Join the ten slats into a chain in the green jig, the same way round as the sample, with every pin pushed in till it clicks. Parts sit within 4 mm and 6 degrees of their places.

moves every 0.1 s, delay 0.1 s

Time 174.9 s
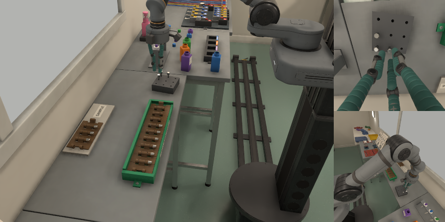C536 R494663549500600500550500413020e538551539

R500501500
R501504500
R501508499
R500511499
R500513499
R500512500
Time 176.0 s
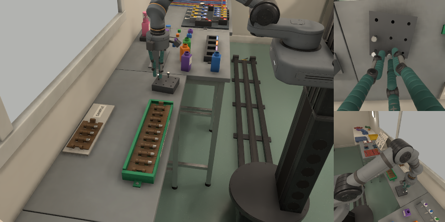C536 R494670549500600500550500413020e535555539

hold
hold
hold
hold
hold
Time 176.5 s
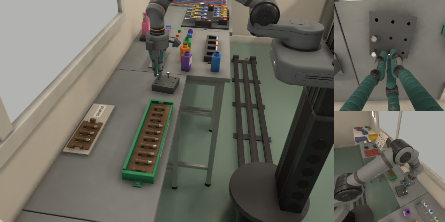C536 R494670549501600500550500413011e535555539

hold
hold
R500492500
R500483500
R501473500
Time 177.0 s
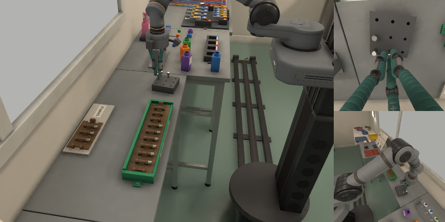C536 R494667549501600500550500413010e535554539

R501468498
R502475491502497495500
R503486482505492489500
R505497471510488484500
R507502462515484481500
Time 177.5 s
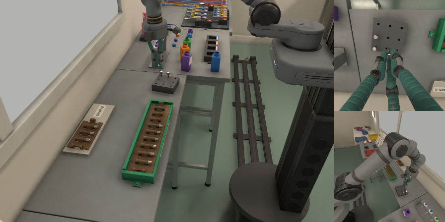C536 R495655544510599505556498417010e538549534

R510505459519482481500
R511506461521481483500
R511507463523480487500
R511508465524480490500
R510508466524479494500
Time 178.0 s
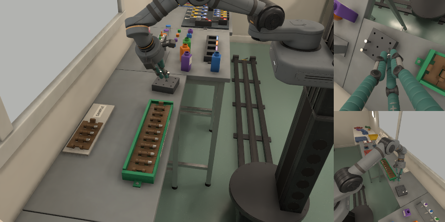C536 R501658523530583547581504442010e528566503

R510508467523478497500
R510508469523477500500
R508509470522476503500
R508509470519476506500
R508508470517475508500
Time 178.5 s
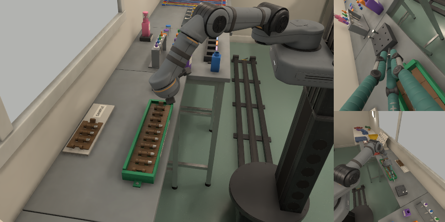C536 R505662507506556583596518480010e536579468

R508508471516474509500
R508508471514473510500
R507507471511473511500
R508507472508473512500
R508507473506472512500e542525479
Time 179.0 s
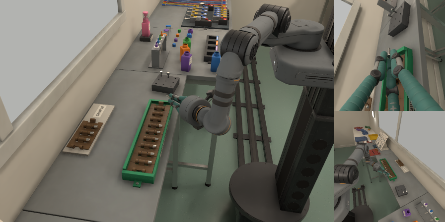C536 R510667489450525583584535540010e555591445

R508506473505471511500e543526486
R509505473503471511500
R510506473501471510500
R509509474499471509500
R506512477498472507500
